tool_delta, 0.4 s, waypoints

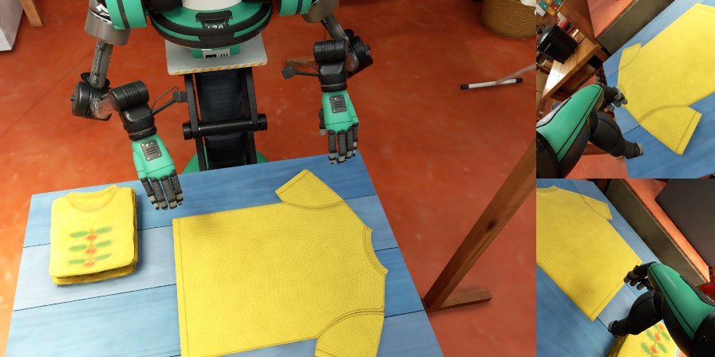R -218 819 611, 0 100 1, 46 1 -89, 76, tips 15 2 125, 21 92 126, 4 94 125, -12 92 122, -28 95 107. L 152 810 733, 0 100 1, -21 0 98, 79, tips 15 0 124, 21 -92 126, 4 -95 125, -12 -93 121, -28 -96 106. Base. Camera 988, 1 79 61, 100 -1 0

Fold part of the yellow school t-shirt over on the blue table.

R505505543499501480486t500506500i500493500m500492500r500492500l500494502 L526508554500501504486t500492500i500507500m500508500r500508500l501506502 B500500500
